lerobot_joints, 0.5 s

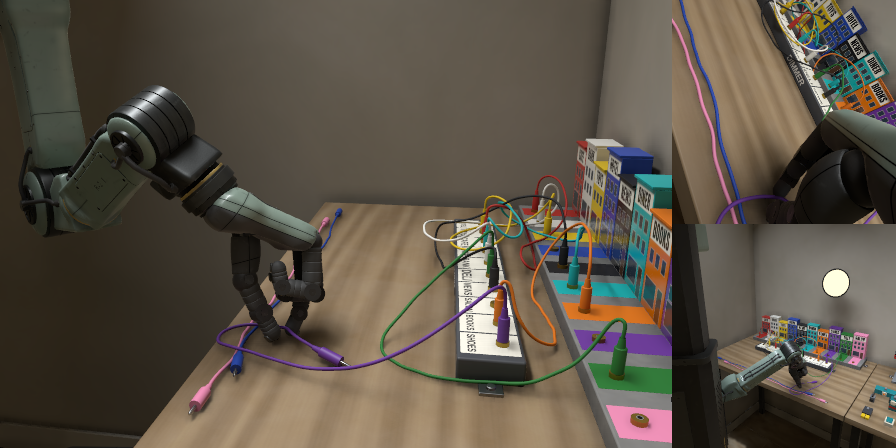R joints 78 1 118 30 -91 -66, 275 -414 19, -3 -26 -97, 99 -15 1, 0, tips 19 42 148, 22 66 149, 8 53 86, -13 49 74. Torso joints 541. Base. Camera 12 -1022 330, 46 84 -28, 88 -48 -1
{"j1.pos": 77.6, "j2.pos": 1.4, "j3.pos": 118.2, "j4.pos": 29.5, "j5.pos": -91.2, "j6.pos": -65.6, "grip.pos": 0, "thumb_x.pos": 19.0, "thumb_y.pos": 42.1, "thumb_z.pos": 148.4, "index_x.pos": 22.0, "index_y.pos": 66.4, "index_z.pos": 149.2, "middle_x.pos": 8.1, "middle_y.pos": 52.6, "middle_z.pos": 85.7, "ring_x.pos": -13.4, "ring_y.pos": 49.5, "ring_z.pos": 74.1, "t1.pos": 541.0, "forward.pos": 0.0, "left.pos": 0.0, "turn_left.pos": 0.0}

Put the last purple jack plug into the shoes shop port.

{"j1.pos": 77.6, "j2.pos": 1.4, "j3.pos": 117.8, "j4.pos": 29.6, "j5.pos": -91.2, "j6.pos": -65.7, "grip.pos": 7, "thumb_x.pos": 19.5, "thumb_y.pos": 42.2, "thumb_z.pos": 146.9, "index_x.pos": 20.6, "index_y.pos": 76.2, "index_z.pos": 149.0, "middle_x.pos": 8.1, "middle_y.pos": 52.7, "middle_z.pos": 88.6, "ring_x.pos": -13.4, "ring_y.pos": 48.3, "ring_z.pos": 78.8, "t1.pos": 540.8, "forward.pos": 0.0, "left.pos": 0.0, "turn_left.pos": 0.0}
